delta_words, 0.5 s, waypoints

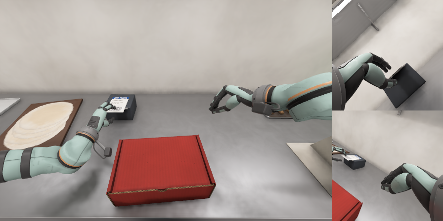R 141 244 317, -49 85 19, -18 -31 93, 0, tips 12 35 104, 18 42 105, 3 41 105. L -212 342 416, 16 50 85, -9 86 -50, 32, tips 13 -17 105, 18 -61 106, 4 -62 105. Base. Head 0 24. Camera 1282, 0 62 79, 100 0 0

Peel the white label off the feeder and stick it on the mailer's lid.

R right 0 open 1t501503499i500498499m500499500 L right 1 down 1 away 22 tipaway 0 close 1t500500500i500500500m500500500 B500500500
